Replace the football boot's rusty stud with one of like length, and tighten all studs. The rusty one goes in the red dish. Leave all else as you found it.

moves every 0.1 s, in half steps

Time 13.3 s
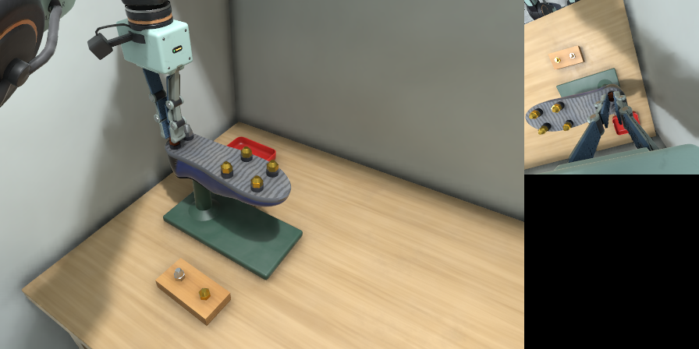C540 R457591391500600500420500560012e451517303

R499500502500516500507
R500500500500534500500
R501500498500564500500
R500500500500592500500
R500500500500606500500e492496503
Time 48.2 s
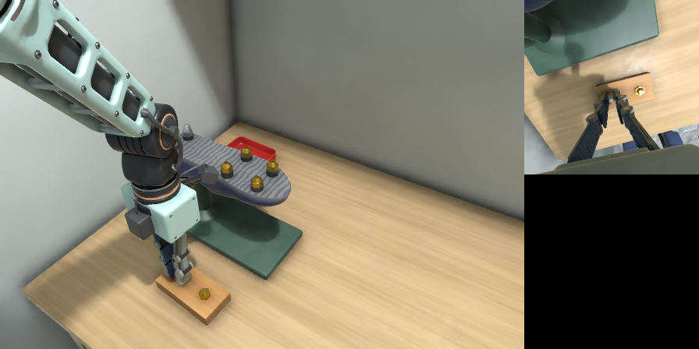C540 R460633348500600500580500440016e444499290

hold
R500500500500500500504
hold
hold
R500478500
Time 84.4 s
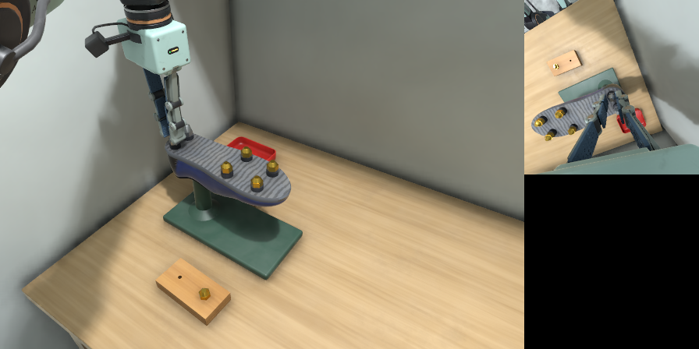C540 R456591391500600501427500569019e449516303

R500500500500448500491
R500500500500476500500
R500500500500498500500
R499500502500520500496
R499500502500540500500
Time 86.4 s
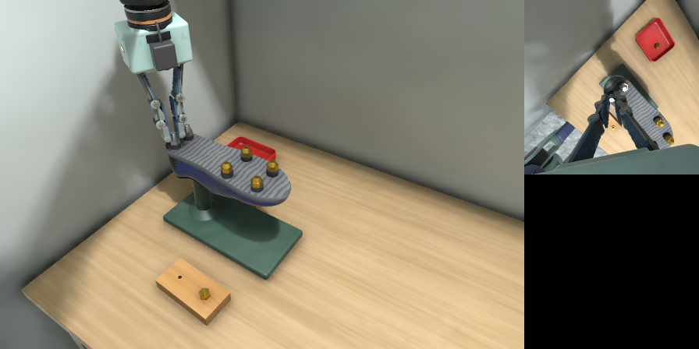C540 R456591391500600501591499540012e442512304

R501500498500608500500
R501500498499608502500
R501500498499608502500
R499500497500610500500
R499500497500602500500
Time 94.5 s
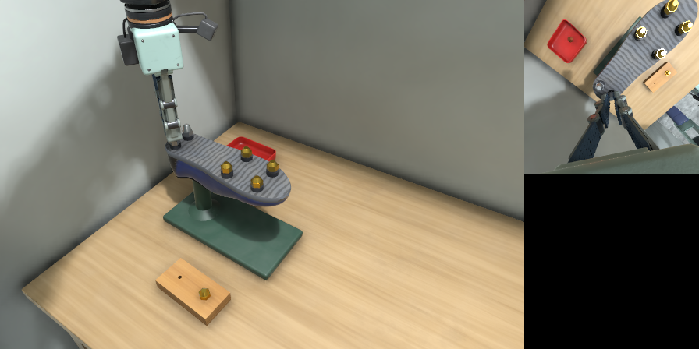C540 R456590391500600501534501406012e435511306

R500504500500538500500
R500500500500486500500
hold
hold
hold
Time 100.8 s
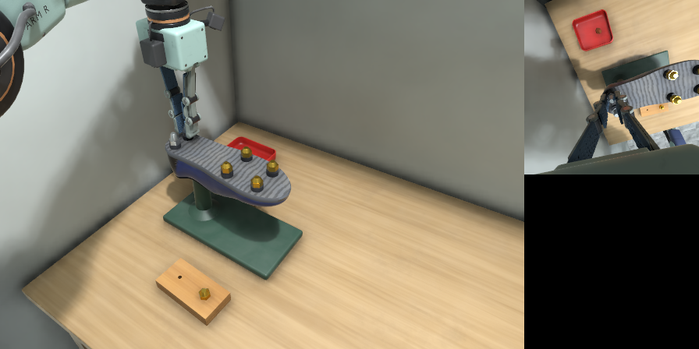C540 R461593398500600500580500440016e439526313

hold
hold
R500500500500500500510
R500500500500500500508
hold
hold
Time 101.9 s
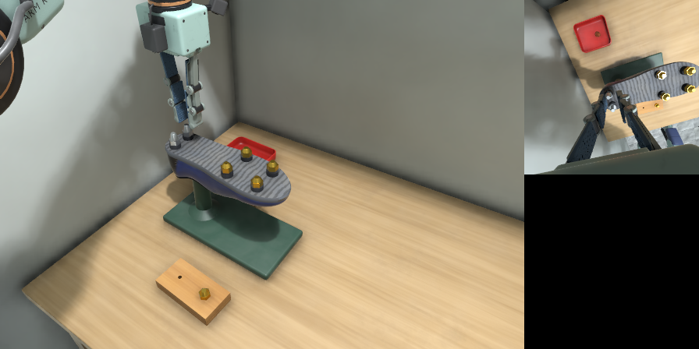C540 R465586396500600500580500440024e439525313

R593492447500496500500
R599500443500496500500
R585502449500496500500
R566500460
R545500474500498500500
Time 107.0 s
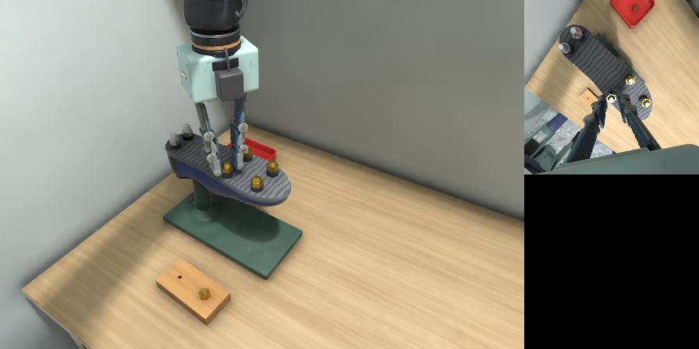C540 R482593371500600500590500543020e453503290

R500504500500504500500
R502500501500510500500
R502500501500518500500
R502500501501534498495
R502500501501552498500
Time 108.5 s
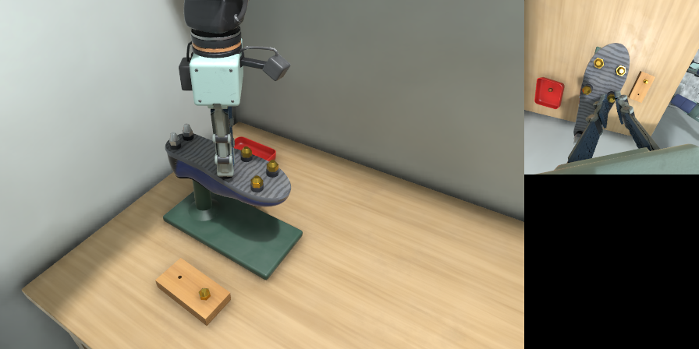C540 R481593371499600500488500401016e442502296

R503500499499608497500
R503500499499602497500
R503500499498578499500
R503500499498552499500
R503500499499540497500
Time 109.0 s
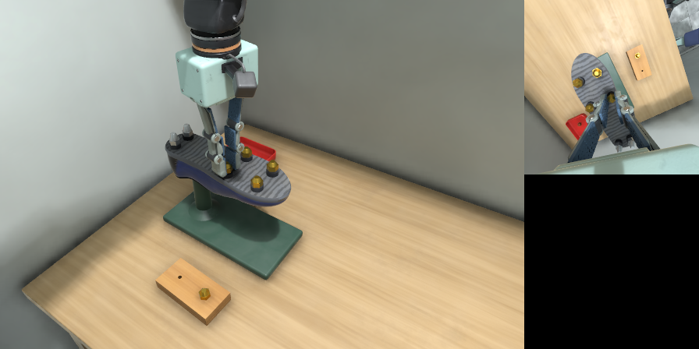C540 R481593371499600500425500433016e437503298

R504500497499536497500
R504500497500534500500
R504500497500540500500
R504500497498566499500
R503500499498584499500
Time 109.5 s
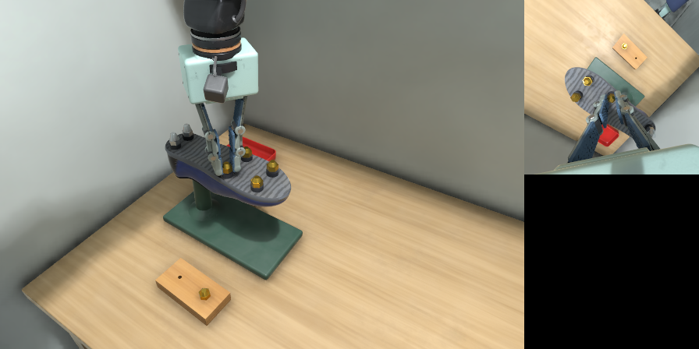C540 R481593371499600500403499476016e435503299

R503500499499560497500
hold
hold
hold
R504500497500484500510
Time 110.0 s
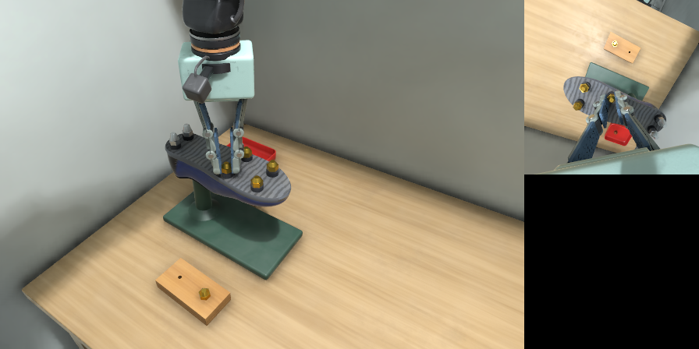C540 R481593371500600500400500492016e433503300

R504500497500464500509
R503500499500432500500
R500500500500404500500
R499500502500392500500
R497500501500390500500
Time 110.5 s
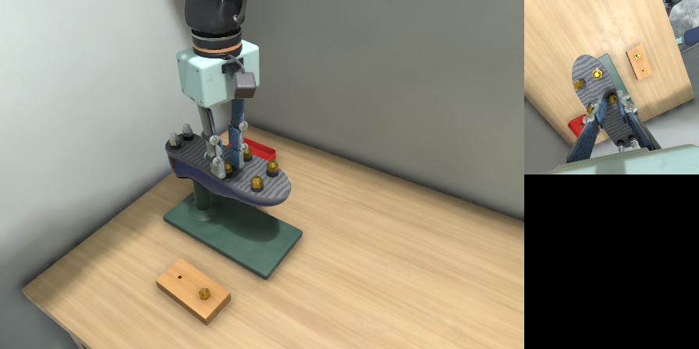C540 R482593371500600500433500425025e437503298

R498500499500390500500
R498500499500390500500
R500500500499390502500
R500500500499390502500
R500502500499388502500
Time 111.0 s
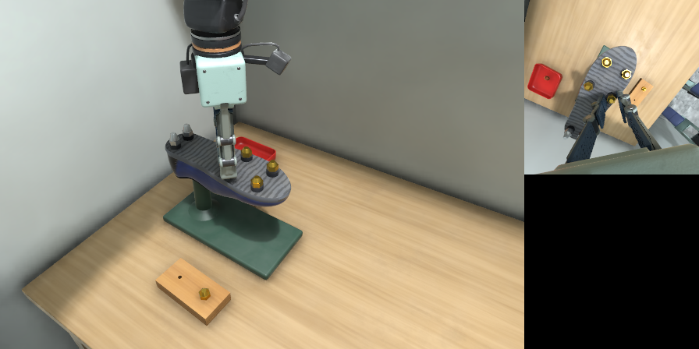C540 R482593371500600500530500405025e442502295

R500500500502388501500
R500500500502392501500
R500500500500390500500
R499500502499392502500
R499500502499390502500
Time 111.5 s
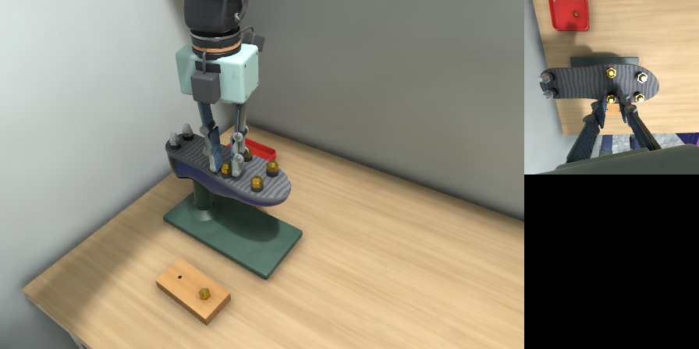C540 R482593371500600500597500476025e448503292

R500500500500390500500
R498500499500390500500
R498500499499390502500
R500502500499390502500
R500502500502390501500
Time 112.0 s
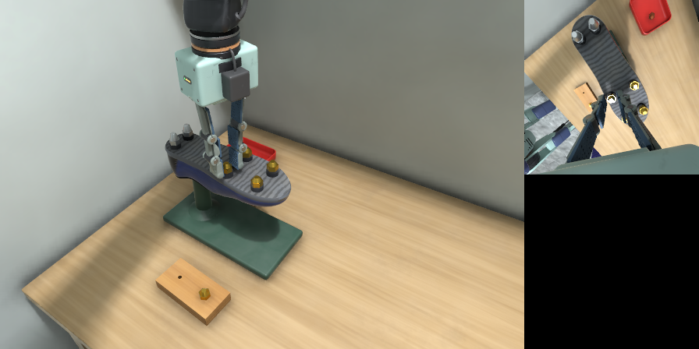C540 R482593371500600500570500572025e453504290

R500500500502390501500
R500498500500392500500
R499500502500390500500
R500500500499390502500e528514490
R501500498499396502500
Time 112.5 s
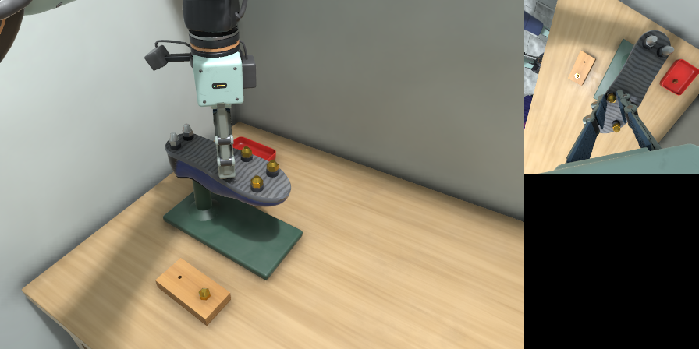C540 R482593371500600500475500597025e460506287

R500500500500418500500
R497500501500448500488
R497500501500476500500
R503502499500498500500
R500500500500520500500
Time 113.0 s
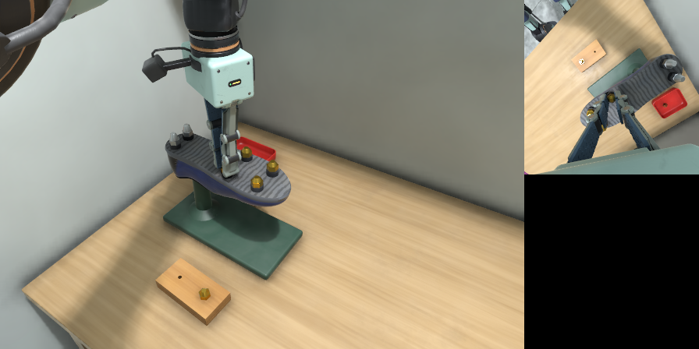C540 R482593371500600500447500585016e462507287

R500500500500540500495
R500500500500566500500
R500500500500590500500
R500500500501604498500
R500500500501604498500
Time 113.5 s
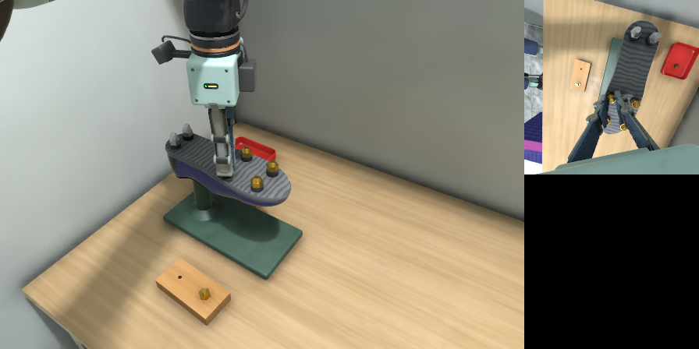C540 R482593371500600500519500598016e458505288

R500500500500604500500
R500500500498604499500
R500500500498604499500
R500500500498604499500
R500500500500602500500
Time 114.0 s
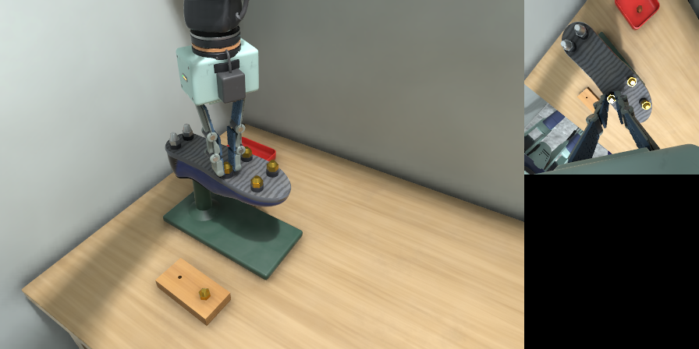C540 R482593371500600500592500540016e453504290

R501500498499602497500
R500500500499604497500
R501500498498604499500
R501500498500606500500
R501500498500602500500
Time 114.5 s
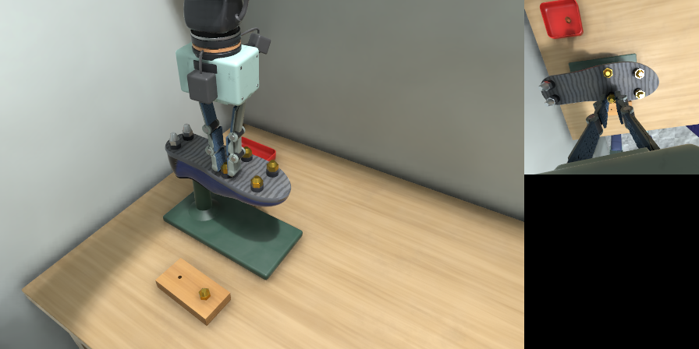C540 R482593371499600500584501446016e447502293

R500500500498604499500
R500500500498602499500
R500500500499604497500
R501500498499600497500
R501500498500574500500
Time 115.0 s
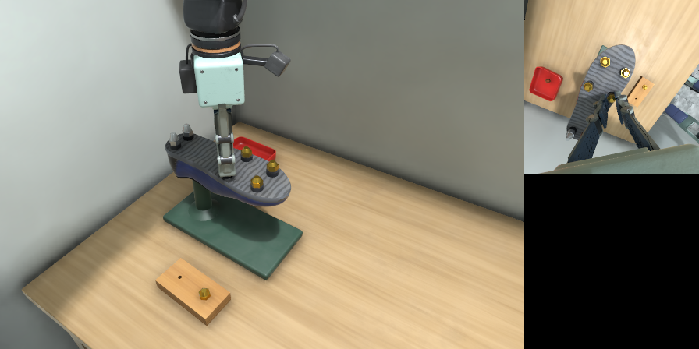C540 R482593371500600500508500400016e442502295

R501500498500550500500
R500500500498538499500
R500500500498534499500
R500500500500534500500
R501500498500540500500
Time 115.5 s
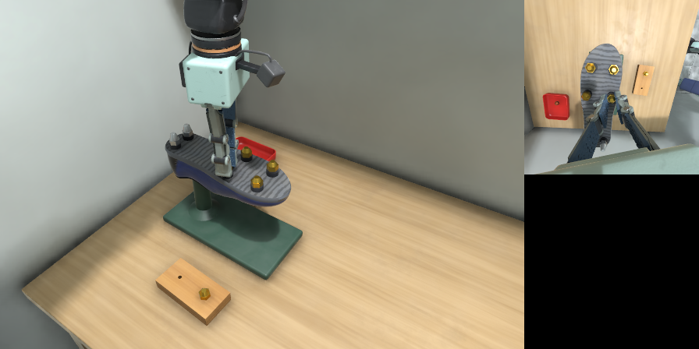C540 R482593371499600500472500404016e440502296

R501500498500562500500
R500500500499588497500
R500500500498602499500
R501500498498604499500
R503500499499604497500
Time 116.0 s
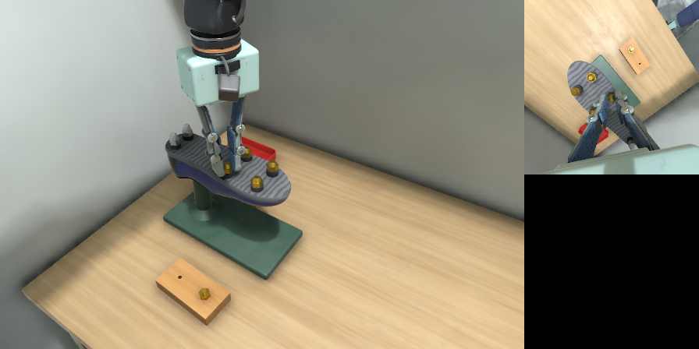C540 R482593371500600500409500458016e436503299

R503500499499596497500
R503500499500560500500
R503500499500522500500
hold
hold
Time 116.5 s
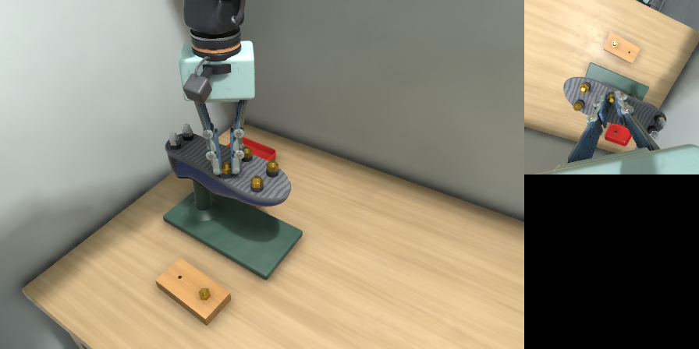C540 R481593371500600500400500494016e433503300

R503500499498484499510
R502500501500464500509
R500500500500432500500
R498500499500404500500
R497500501500394500500
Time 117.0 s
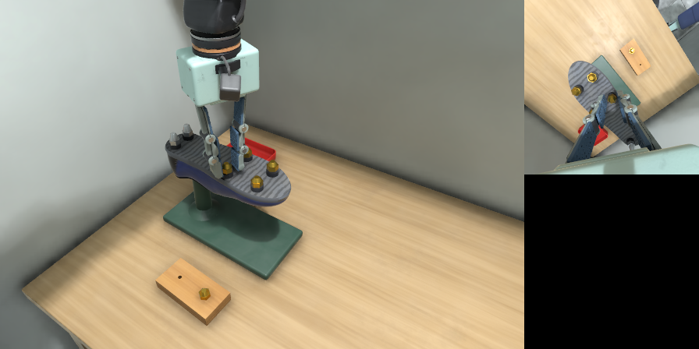C540 R482593371500600500420500441025e436503299

R500500500502390501500
R500500500502390501500
R500500500500390500500
R499500502499388502500
R499500502499390502500
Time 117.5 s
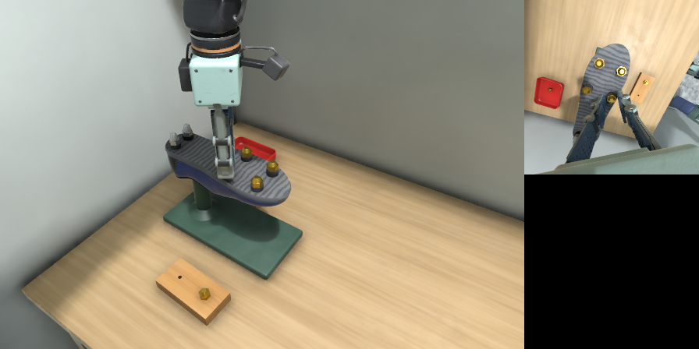C540 R482593371500600500510500401025e441502296

R500500500500392500500
R498500499502390501500
R498500499501390503500
R500500500499390502500
R500500500500392500500
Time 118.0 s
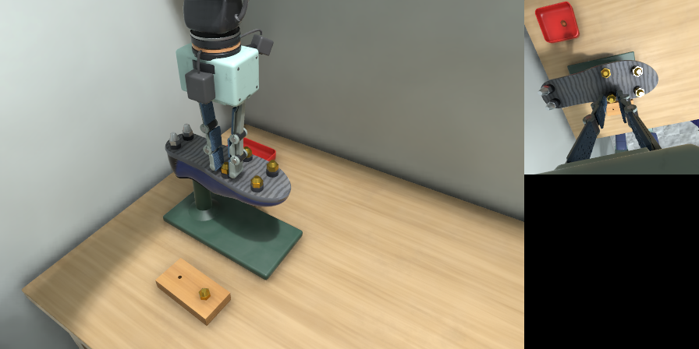C540 R482593371500600500591500458025e447502293

R500500500500392500500
R500500500500390500500
R499502502500390500500
R500500500499390502500
R500500500499392502500
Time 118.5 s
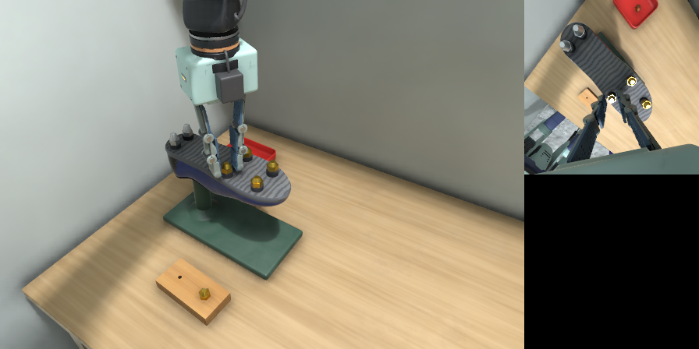C540 R482593371500600500584500555025e452503291

R500500500501390503500e529508488
R498500499502390501500
R500500500500390500500
R499500502500392500500
R499502502500392500500
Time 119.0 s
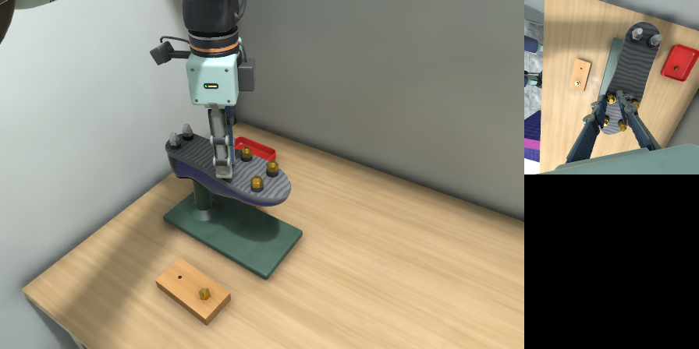C540 R482593371500600500496500600025e458505288

R501500498500394500500
R500500500499418502500
R500500500499446502488
hold
R500500500500498500500
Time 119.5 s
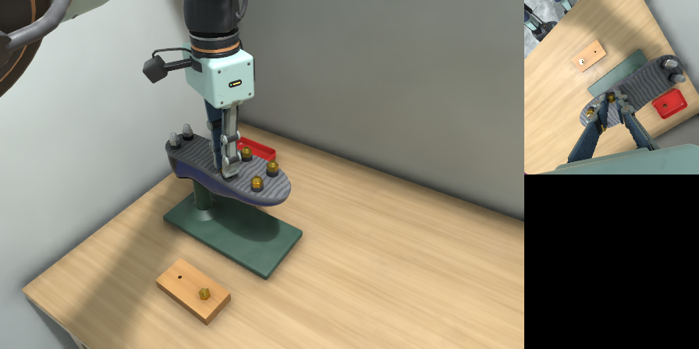C540 R482593371500600499445501584017e462507287

R499500502502520501500
R500500500500540500495
R500500500501568498500
R500500500501590498500
R500500500500602500500
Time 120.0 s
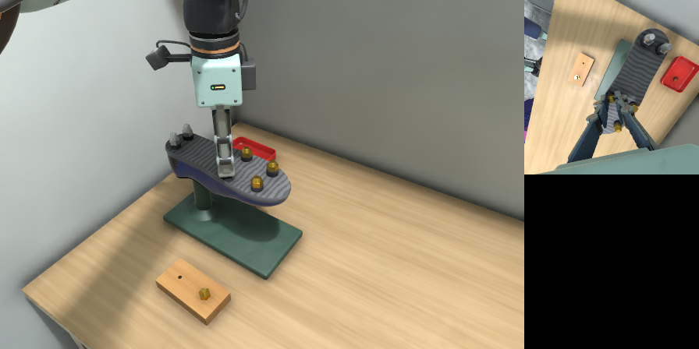C540 R482593371500600500500500600016e459506287

R500500500498604499500
R500500500498602499500
R500500500498602499500
R500500500498604499500
R500500500499600497500
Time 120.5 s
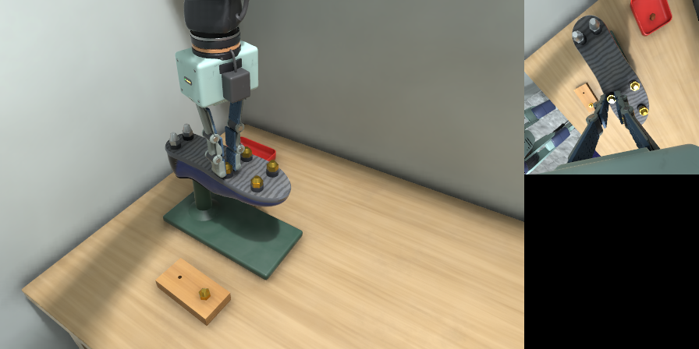C540 R482593371500600500577500564016e454504290

R498500499501574498500
R498500499500548500500
R498500499500536500500
R498500499500534500500
R500500500500534500500
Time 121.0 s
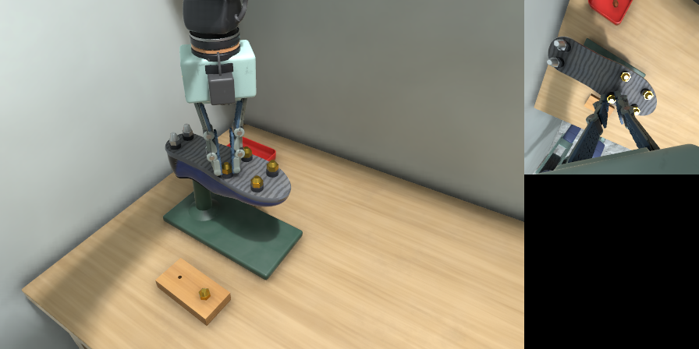C540 R482593371500600500599500516016e451503291

R498500499498538499500
R498500499498562499500
R498500499500588500500
R498500499500602500500
R498500499500606500500
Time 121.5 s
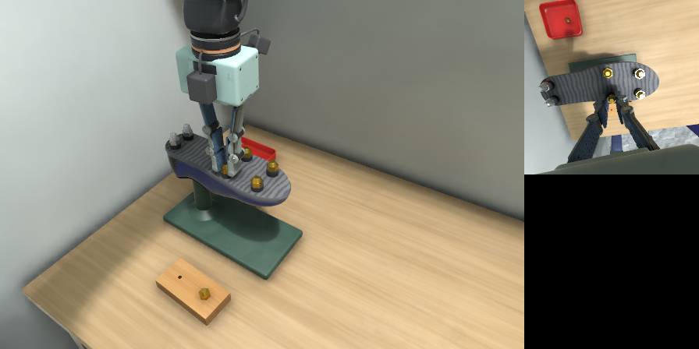C540 R482593371500600500584500446016e447502293

R498500499500602500500
R498500499498604499500
R498500499498604499500
R498500499500602500500
R498500499500602500500
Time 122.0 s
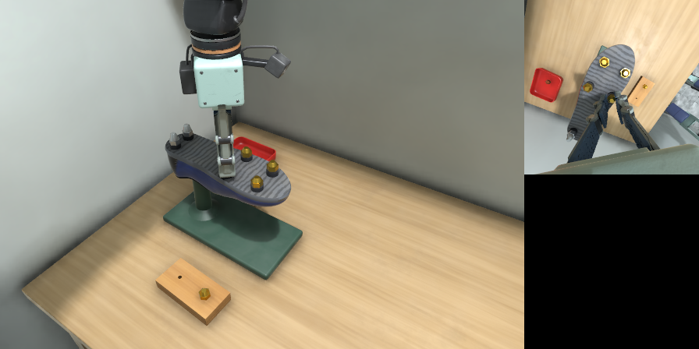C540 R482593371500600500503500400016e442502295

R498500499500604500500e487502507
R498500499498604499500
R500500500498602499500
R500500500498602499500
R500500500500606500500
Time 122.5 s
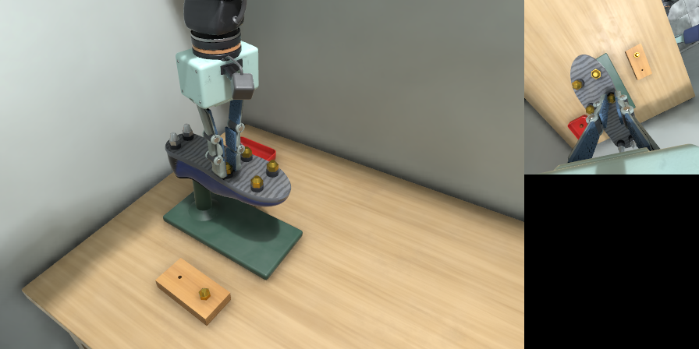C540 R482593371499600500419500441016e437503298

R500498500501604498500
R500498500499596497500
R500498500498560499500
hold
hold
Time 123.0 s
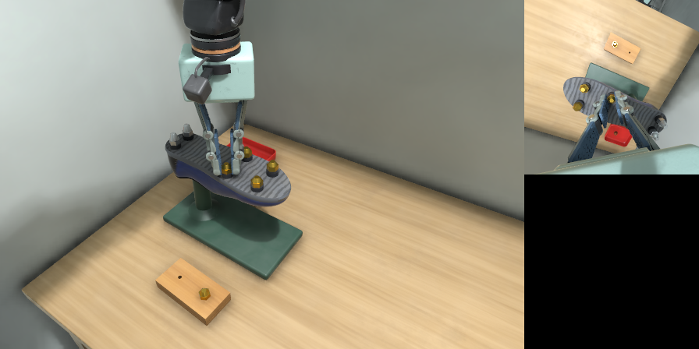C540 R481593371500600500400500493016e434504300

R500498500500500500500
R500498500500498500510
R500498500500484500509
R500498500500466500500
R500502500500434500500
R500502500500404500500
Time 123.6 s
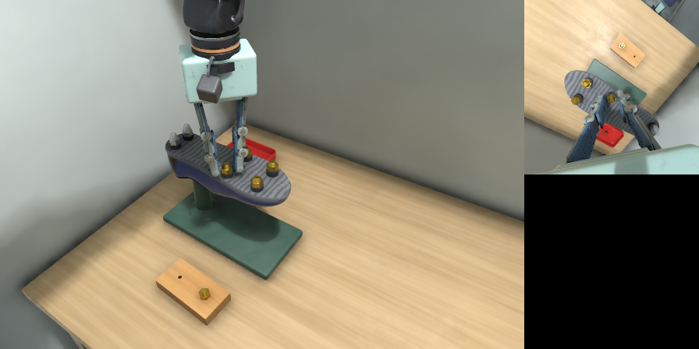C540 R481593371500600500406500466025e435503299

R501500498500392500500
R500500500502390501500
R500500500501390503500
R500500500499392502500
R500500500500392500500
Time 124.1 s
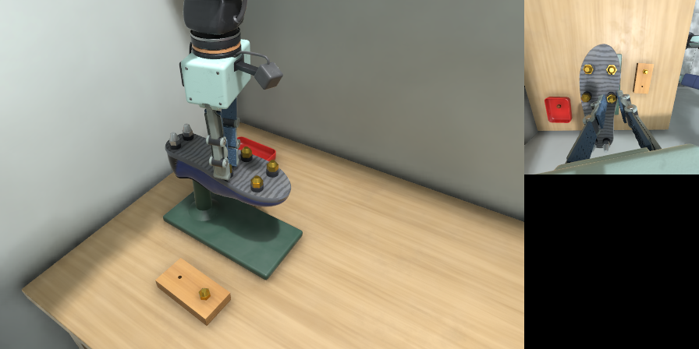C540 R482593371500600500479500402025e441502296

R500500500500390500500
R500500500500392500500
R500502500500392500500
R500502500499388502500
R500500500499390502500
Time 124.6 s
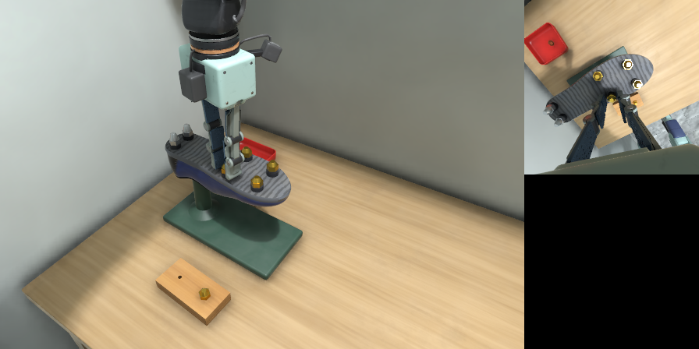C540 R481593371500600500573500432025e446503293

R500500500502390501500
R498500499502392501500
R500498500500390500500
R500500500499390502500
R500500500499392502500
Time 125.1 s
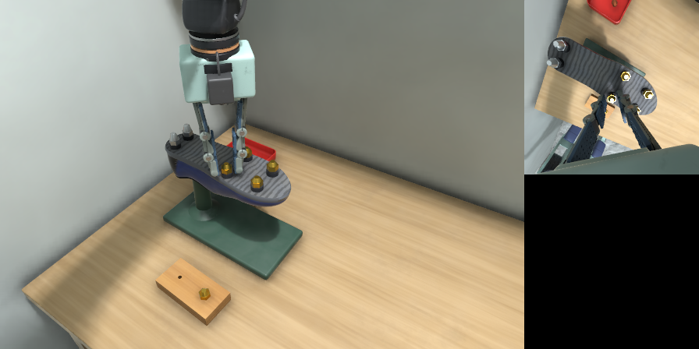C540 R481593371500600500596500527025e452503291

R500500500500390500500
R500500500500390500500
R500502500500390500500
R500500500500392500500
R497500501499388502500
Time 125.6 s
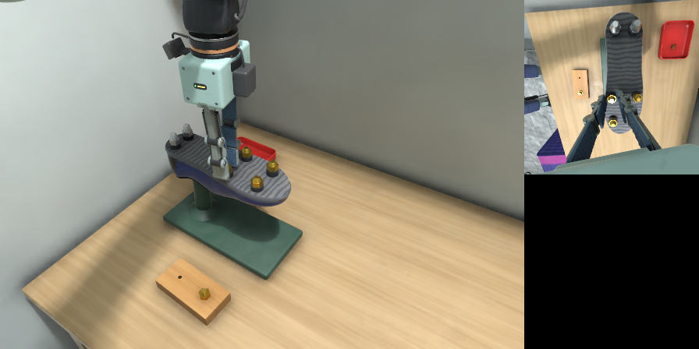C540 R482593371501600500527500596025e457505288

R500500500499388502500
R500502500501394503500
R500500500502418501500
R500500500500446500488
hold
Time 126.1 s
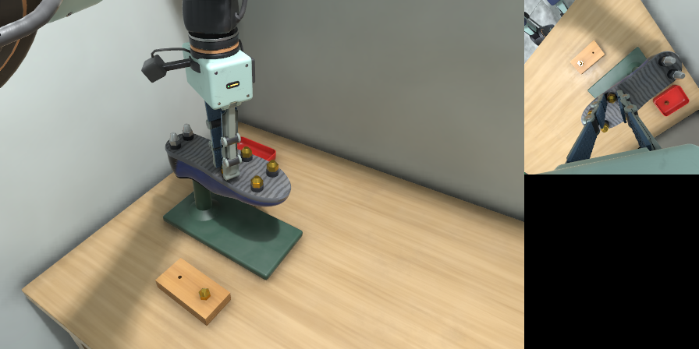C540 R482593371500600500447500585024e461507287

R500500500500500500500
R499500502500520500500
R499500502500538500495
R500500500500568500500
R500500500501594498500
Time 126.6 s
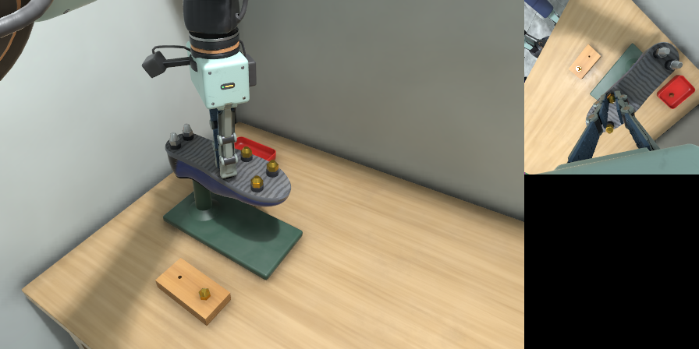C540 R482593371500600500472500596016e460507287

R500500500501604498500
R500500500500606500500
R500500500500606500500
R500500500498608499500
R501500498498608499500
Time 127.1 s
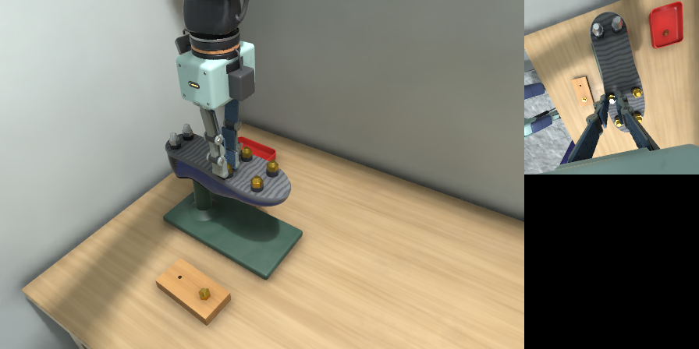C540 R482593371500600500557500582016e454504289

R501500498498608499500e486494506
R499500497498608499500
R499500497498604499500
R499500497498576499500
R499500497498552499500
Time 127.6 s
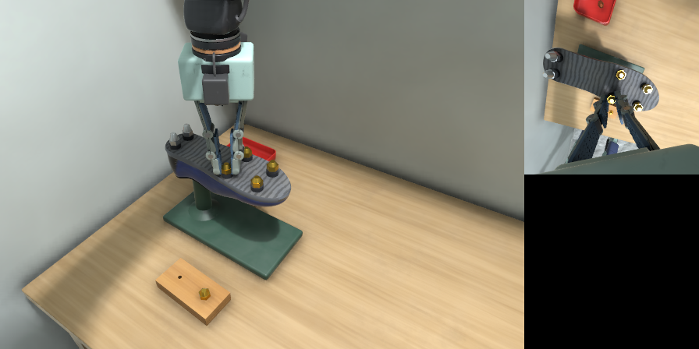C540 R482593371500600500600500500016e450503291

R499500497498538499500
R499500497498534499500
R499500497500534500500
R499500497500540500500
R499500497498564499500
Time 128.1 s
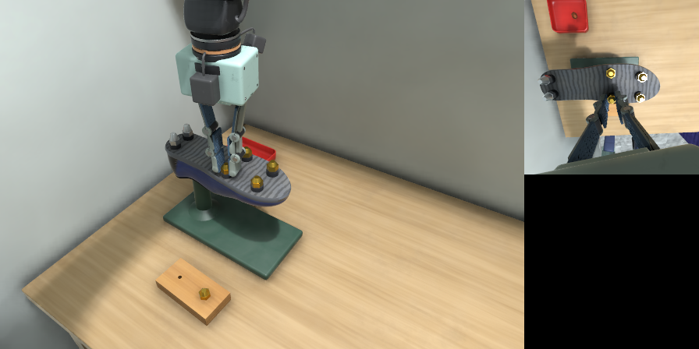C540 R482593371500600501593500464016e448502292

R499500497498592499500
R499500497498604499500
R499500497498606499500
R496500498498606499500
R498500499498608499500
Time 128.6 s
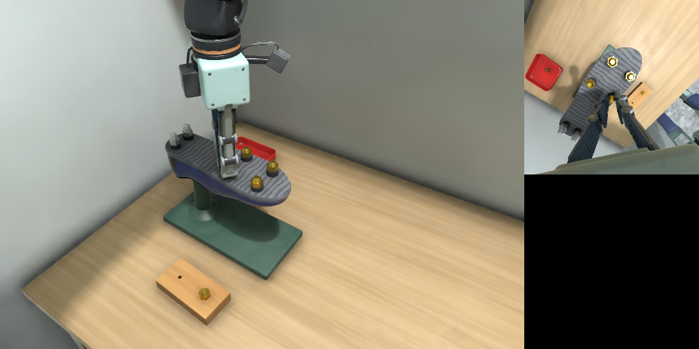C540 R482593371500600500532500405016e443502295

R498500499500606500500
R498500499500598500500
R498500499500564500500
hold
R497498501500504500500
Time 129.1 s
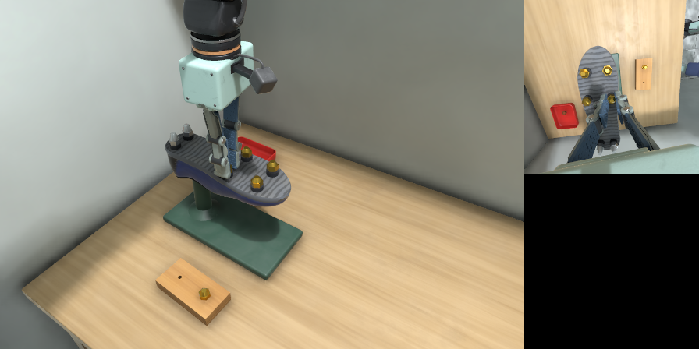C540 R482594371500600501456501410016e439502297

hold
hold
R498498499500526500490
R498498499500552500500
R497498501500556500500
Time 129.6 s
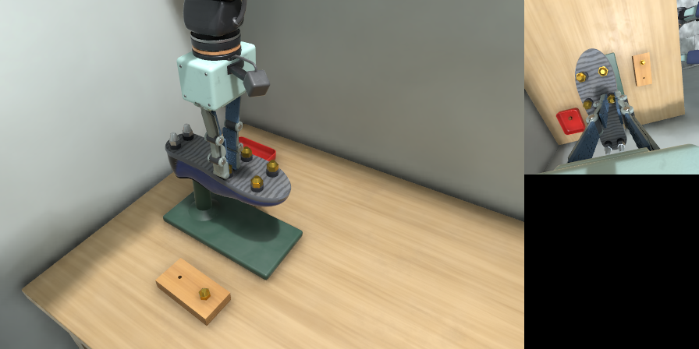C540 R482594371500600501444500417016e438502297

R497498501500548500500
R497498501500536500500
R499498502500526500500
R499498502500522500500
R499498502500520500500
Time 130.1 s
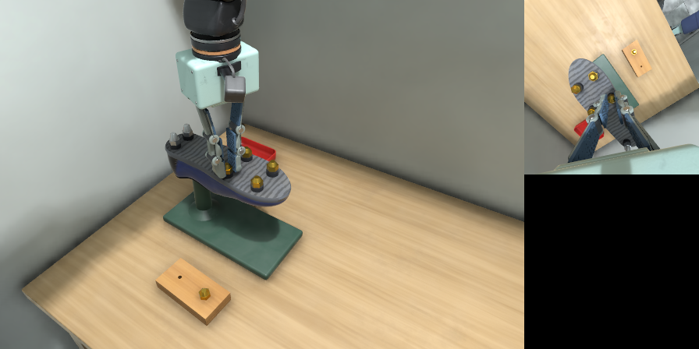C540 R482594371500600501418500443016e436502298

R499498502500518500500
R499498502500518500500
R499498502500514500500
R499498502500510500500
R499498502500506500500
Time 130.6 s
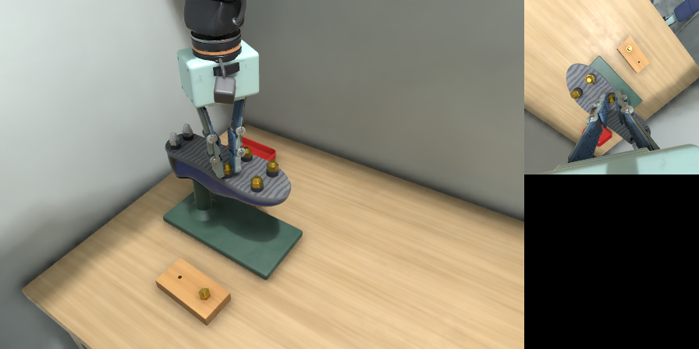C540 R482594371500600500410500456016e436503299

R499498502500506500500
R499498502500506500500
R499498502501508498500
R499498502501514498500
R500500500500498500500
